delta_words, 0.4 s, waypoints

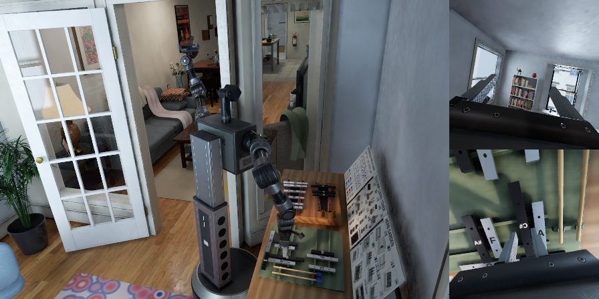R 242 1185 1306, 2 100 0, -24 0 -97, 28. L -265 215 2265, -2 -33 -94, -100 3 1, 110. Base. Camera 1241, -3 40 91, 100 6 0

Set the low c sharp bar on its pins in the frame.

R down 33 away 1 cw 1 tipleft 1 L right 0 B500500500
